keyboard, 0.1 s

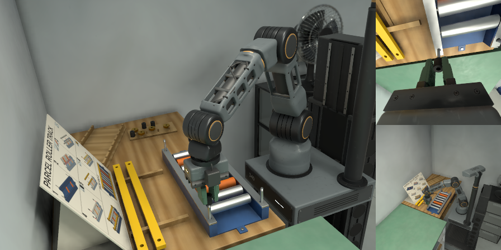R 11 497 654, 0 100 0, 94 0 35, 18. Base. Camera 616, -3 42 91, 100 8 0

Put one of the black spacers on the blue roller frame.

> f3 x18
